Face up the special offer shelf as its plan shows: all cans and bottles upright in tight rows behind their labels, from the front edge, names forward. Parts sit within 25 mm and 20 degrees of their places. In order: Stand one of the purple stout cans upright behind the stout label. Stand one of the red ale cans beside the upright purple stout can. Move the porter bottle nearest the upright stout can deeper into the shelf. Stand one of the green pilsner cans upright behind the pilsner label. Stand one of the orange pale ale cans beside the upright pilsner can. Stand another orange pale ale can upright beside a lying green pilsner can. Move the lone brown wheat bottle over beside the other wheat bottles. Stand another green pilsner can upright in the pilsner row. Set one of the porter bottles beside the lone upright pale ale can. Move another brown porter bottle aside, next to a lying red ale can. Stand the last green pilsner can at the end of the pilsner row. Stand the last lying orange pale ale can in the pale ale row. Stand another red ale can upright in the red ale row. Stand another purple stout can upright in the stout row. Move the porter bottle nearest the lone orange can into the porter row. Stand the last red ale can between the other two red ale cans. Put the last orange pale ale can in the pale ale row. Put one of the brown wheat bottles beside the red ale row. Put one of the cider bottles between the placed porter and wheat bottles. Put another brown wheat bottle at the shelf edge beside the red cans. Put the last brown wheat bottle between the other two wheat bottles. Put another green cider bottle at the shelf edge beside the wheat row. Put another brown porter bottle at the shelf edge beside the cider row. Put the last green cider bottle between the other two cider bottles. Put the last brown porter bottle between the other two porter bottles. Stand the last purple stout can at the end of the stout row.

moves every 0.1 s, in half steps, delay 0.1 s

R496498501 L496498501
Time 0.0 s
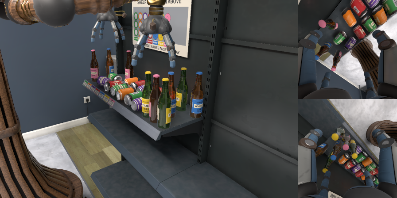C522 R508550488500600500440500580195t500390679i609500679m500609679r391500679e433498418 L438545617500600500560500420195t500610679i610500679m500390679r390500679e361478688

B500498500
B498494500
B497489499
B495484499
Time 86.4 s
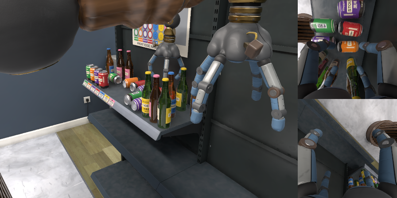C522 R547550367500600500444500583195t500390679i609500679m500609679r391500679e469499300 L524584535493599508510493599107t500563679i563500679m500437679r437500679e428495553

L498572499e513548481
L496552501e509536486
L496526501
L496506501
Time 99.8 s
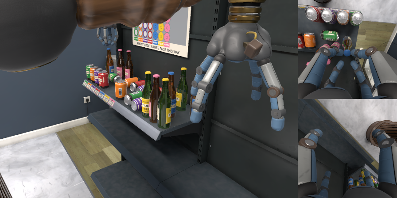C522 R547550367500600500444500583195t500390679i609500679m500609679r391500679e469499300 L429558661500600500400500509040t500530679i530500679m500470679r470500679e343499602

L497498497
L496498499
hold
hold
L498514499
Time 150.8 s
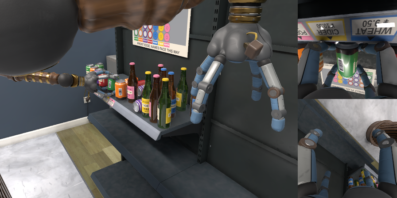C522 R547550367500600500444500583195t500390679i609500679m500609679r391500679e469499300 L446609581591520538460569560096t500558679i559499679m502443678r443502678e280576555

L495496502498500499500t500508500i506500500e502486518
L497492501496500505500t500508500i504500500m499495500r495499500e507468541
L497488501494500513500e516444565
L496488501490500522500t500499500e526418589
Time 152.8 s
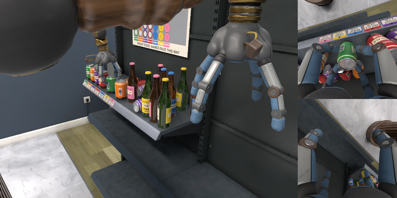C522 R547550367500600500444500583195t500390679i609500679m500609679r391500679e469499300 L443600580513599504411510544078t500548678i549500678m500451679r451500679e343483601

L498496499495518515500t500497499i496500499m500505499r504500499
L496498501499514508500t500502501i504500502m500497502r497500502e527500496
L495498502501508504500i503500501m500498501r497500501
L497500501499504502500m500497501
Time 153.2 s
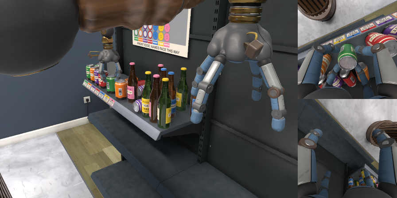C522 R547550367500600500444500583195t500390679i609500679m500609679r391500679e469499300 L443599580501600500417501556072t500546678i545500678m500454678r454500678e350483600

Lt500501500i502500500r499500500
hold
L497498501
hold
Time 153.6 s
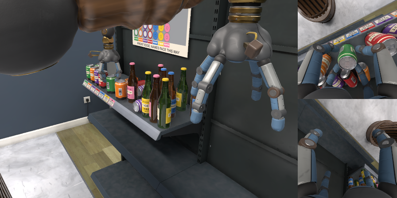C522 R547550367500600500444500583195t500390679i609500679m500609679r391500679e469499300 L443600580500600500418500557077t500548679i548500679m500451679r451500679e351483600

hold
L499500502t500496500i496500500m500504500r504500500
L503500503t500494499i492500498m500509498r509500498
L506498502t500498500i498500500m500502500r502500500
L504498501t500496500i496500500m500505500r505500500
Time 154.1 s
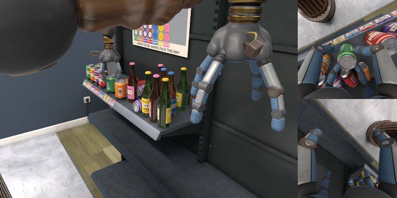C522 R547550367500600500444500583195t500390679i609500679m500609679r391500679e469499300 L444600580500600500418500557068t500544678i544500678m500456678r456500678e351483600

Lt500496501i497500501m500498501
L497500501m500499500r504500500
Lt500501500i501500500r505500500
Lt500496499i496500499m500504499r503500499
Lt500485494i479500492m500521493r519500493
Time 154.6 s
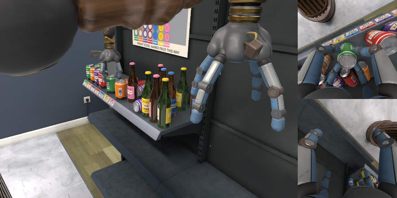C522 R547550367500600500444500583195t500390679i609500679m500609679r391500679e469499300 L445599580500600500418500557067t500542680i543500679m500456679r459500679e352483600

Lt500474488i464500483m500535484r533500483
Lt500469484i457501476m500540478r541501476
L497494501t500470485r540501477
L496470505501498498500
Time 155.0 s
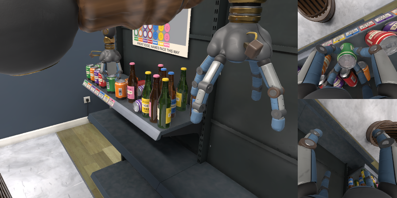C522 R547550367500600500444500583195t500390679i609500679m500609679r391500679e469499300 L445600580500600500418500557059t500539678i540499678m500460678r461499678e352484600

L494440513501492498500t500471485e489464494
L488398530500480500500e481440489
L486372548500468500500e467430486
L480378571500454500500e456452491
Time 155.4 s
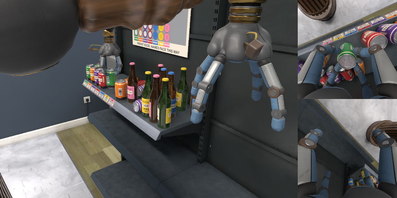C522 R547550367500600500444500583195t500390679i609500679m500609679r391500679e469499300 L444587584500600500414500551059t500539678i540499678m500460678r461499678e348475599

L474404593498442499500e456490500
L470446617498426499500e467506503
L470482631499416502500e484508503
L468498637500412500500e497508503
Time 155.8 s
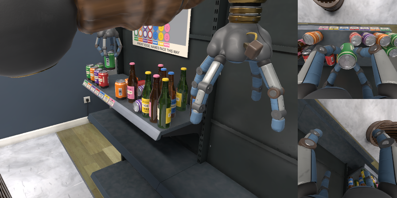C522 R547550366500600500444500583195t500390679i609500679m500609679r391500679e469499300 L439566603501600500400501508059t500539678i540499678m500460678r461499678e338469597

L468500637500412500500e503510503
L466496636502410501500e511514504
L464496634502412501500e522516503
L466496628503416499500e530524506
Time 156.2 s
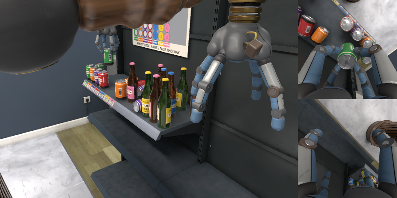C522 R547550367500600500444500583195t500390679i609500679m500609679r391500679e469499300 L433567634500600499418499442059t500539678i540499678m500460678r461499678e337471598

L470496619504422499500e536528506
L474498599504434501500e541526504
L481498578502448501500e542526502
L486496554504464499500
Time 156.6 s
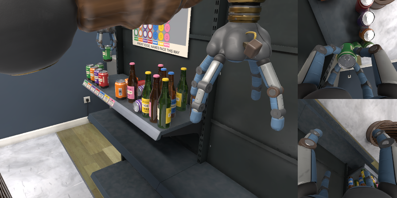C522 R547550367500600500444500583195t500390679i609500679m500609679r391500679e469499300 L426567660500600498465498406059t500539678i540499678m500460678r461499678e343477599

L491500533504478501500
L493516514502490501500
L497536503503496499500
L498564499e511536506
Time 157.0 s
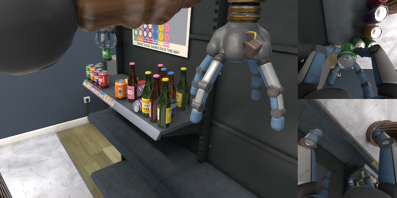C522 R547550367500600500444500583195t500390679i609500679m500609679r391500679e469499300 L424568669500600499485499401059t500539678i540499678m500460678r461499678e347481600

L498584499e519546507
L498592499i459502477m501539479r539503478e517556506
L499590497e519560507
L499574497e516548501
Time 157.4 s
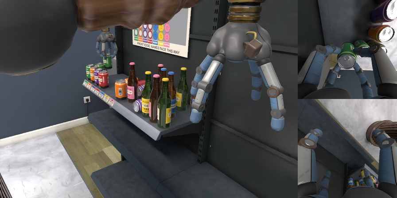C522 R547550367500600500444500583195t500390679i609500679m500609679r391500679e469499300 L424586670500600500485500401059t500539678i540499678m500460678r461499678e349490601

L497552497e518536502
L497524497
L497508497t500478490i467502484m501530486r531502485
Lt500492497i488501496m500511496r511501496
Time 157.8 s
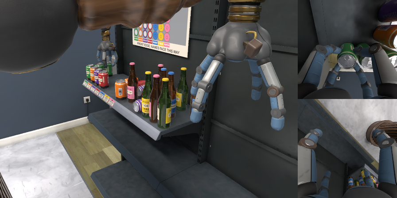C522 R547550367500600500444500583195t500390679i609500679m500609679r391500679e469499300 L424599670500600500485500401059t500539678i540500678m500460678r461500678e350498602

Lt500501500i501500500m500499500r499500500
Lt500501500i501500500m500499500
Lt500501500i501500500m500499500r499500500
Lt500502500i501500500m500498500r499500500
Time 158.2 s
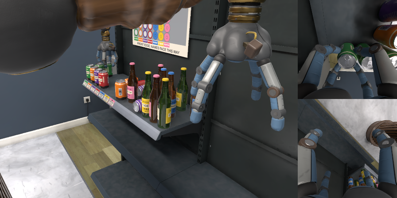C522 R547550367500600500444500583195t500390679i609500679m500609679r391500679e469499300 L424600670501600500485500401063t500541679i542500679m500458678r459500678e350498602

Li502500500r498500500
Lt500502499
hold
Lt500501500r499500500
Li501500500r498500500
Lt500501501m500499501
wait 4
L499498497
hold
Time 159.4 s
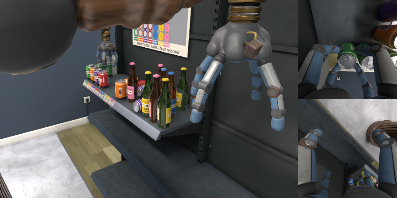C522 R547550367500600500444500583195t500390679i609500679m500609679r391500679e469499300 L424600670500600500485500401070t500545679i545500679m500455679r455500679e350498602

hold
hold
L499460497t500505500i505500500m500495500r494500500
L499424496t500511500i511500500m500489500r489500500
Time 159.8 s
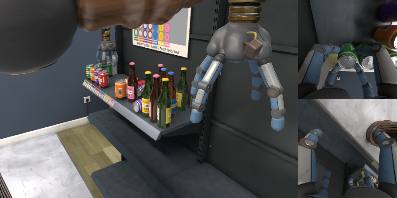C522 R547550367500600500444500583195t500390679i609500679m500609679r391500679e469499300 L424599669500600500485500401070t500545679i545500679m500455679r455500679e350498602

L508410484498502499500t500516500i516500500m500484500r484500500e504452495
L522418467494502498500t500514500i514500500m500485500r486500500e513458494
L541448449491504497500e521480495
L558484431487506494500e526502498
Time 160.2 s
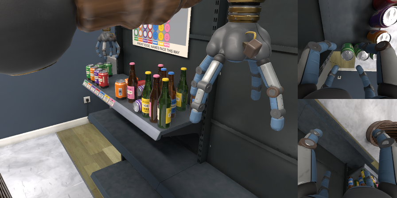C522 R547550367500600500444500583195t500390679i609500679m500609679r391500679e469499300 L428581664502600498484498401103t500562679i561500679m500439679r439500679e348487601

L574502413484506492500i502500500e531510496
L583502400482506490500e535512497
L587500395482508490500e538514494
L585502394482508490500e540524495
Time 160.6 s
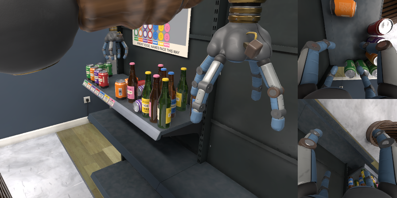C522 R547550367500600500444500583195t500390679i609500679m500609679r391500679e469499300 L446581644508599486479488403108t500564679i563500679m500436679r437500679e353487600

L585524396483506488500e544538496
L578550404485506488500e548550495
L565572421486506491500e547566493
L551580439490504492500e539568492
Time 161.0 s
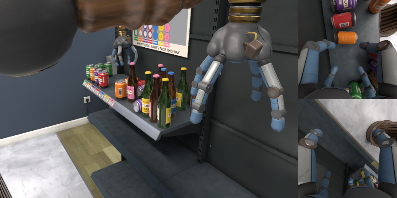C522 R547550366500600500444500583195t500390679i609500679m500609679r391500679e469499300 L465588621513596475472479406108t500564679i563500679m500436679r437500679e361493599

L531566460494502494500e530554493
L514540477e523536495
L503518491499500497500e510518495
L497504497499500497500
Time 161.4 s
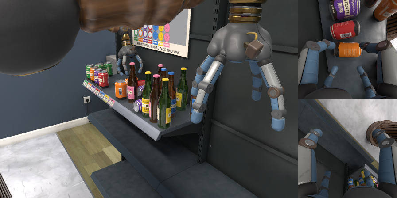C522 R547550367500600500444500583195t500390679i609500679m500609679r391500679e469499300 L472601613516594470470476408108t500564679i563500679m500436679r437500679e367503598

hold
hold
hold
hold
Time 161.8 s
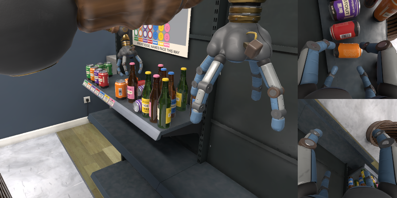C522 R547550367500600500444500583195t500390679i609500679m500609679r391500679e469499300 L472601613516594470470476408108t500564679i563500679m500436679r437500679e367504598

L497498501
L497498503
hold
hold
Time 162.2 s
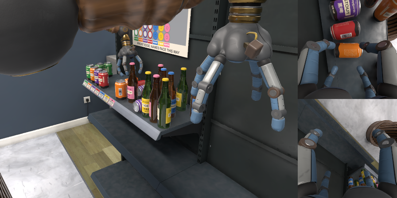C522 R547550367500600500444500583195t500390679i609500679m500609679r391500679e469499300 L472601613516594470470476408108t500564679i563500679m500436679r437500679e367504598

hold
L499512496
L501528490
L505546487
L507552486
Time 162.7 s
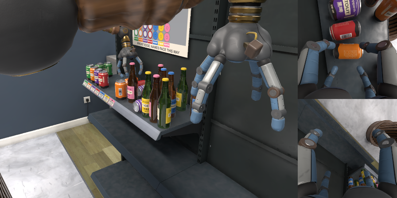C522 R547550367500600500444500583195t500390679i609500679m500609679r391500679e469499300 L473604612516594470470476408108t500564679i563500679m500436679r437500679e368506598

L505540487e518524491
L498524493e515512494
L496510501
L492506504
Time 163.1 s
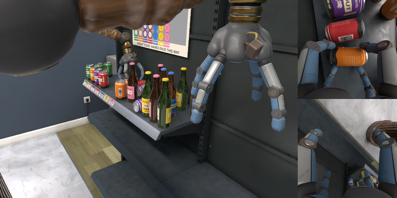C522 R547550367500600500444500583195t500390679i609500679m500609679r391500679e469499300 L474613610516594470470476408108t500564679i563500679m500436679r437500679e370511597

L494508504
L495510502t500499500m500503500r502500500
L496510501t500499500m500509500r508500500
L497508501m500505500r505500500
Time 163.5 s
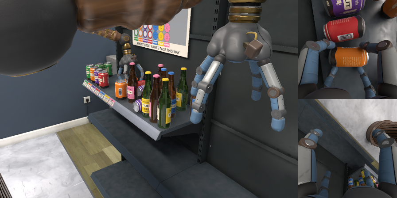C522 R547550366500600500444500583195t500390679i609500679m500609679r391500679e469499300 L474615610516594470470476408108t500564679i564500679m500437679r437500679e370512597

Lm500506500r505500500
Lm500506500r505500500
hold
Lm500506500r505500500
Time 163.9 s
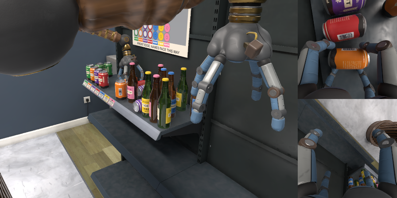C522 R547550367500600500444500583195t500390679i609500679m500609679r391500679e469499300 L474616611516594470470476408100t500563679i564500679m500444679r444500679e370513596

Lt500498500i497500500m500503499r502500500
Lt500494499i491500499m500508498r507501499
Lt500489498i485500497m501513496r512501497
Lt500489498i484500497m501515496r515501496
Li487498497
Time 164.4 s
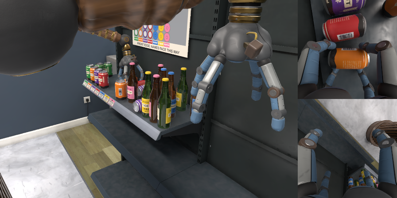C522 R547550367500600500444500583195t500390679i609500679m500609679r391500679e469499300 L474616611516594470470476408093t500561679i561501679m499448679r447499679e370513596

Lm503514496
Li489496498r513503496
L496492499i489495498r513504496
L496470499
L496440501501502496500
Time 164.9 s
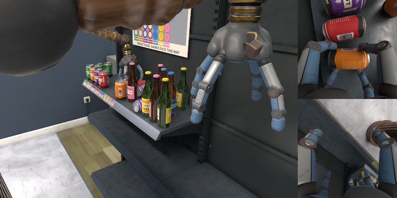C522 R547550367500600500444500583195t500390679i609500679m500609679r391500679e469499300 L474615610516594470470476408091t500560679i559502678m498450678r449498678e370513597

L494400498505508493500i489494498m504513496r512505496e478442509
L491372495506514489500e471424509
L486380491508522484500e463434510
L483412488512530479500i489493498m505513496r513506497
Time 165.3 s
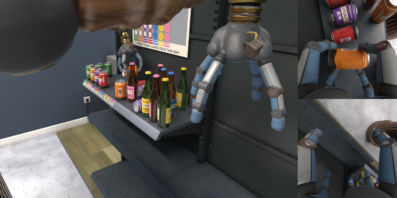C522 R547550367500600500444500583195t500390679i609500679m500609679r391500679e469499300 L473593610520594473461482410091t500560679i559502678m498450678r449498678e363500599

L483452488518538472500
L480484485523546470500
L475498481531552466500e429508509
L474498478536558462500e423510507
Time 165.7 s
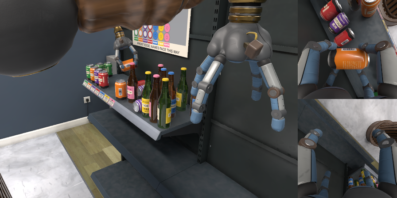C522 R547550367500600500444500583195t500390679i609500679m500609679r391500679e469499300 L470585606532592480433507426091t500560679i559502678m498450678r448498678e349494601

L471496475543562462500i489492498m506513496r513507496e420514504
L469498472547560463500e423520501
L471498473550556466500e433516498
L474498478550552471500e444508496
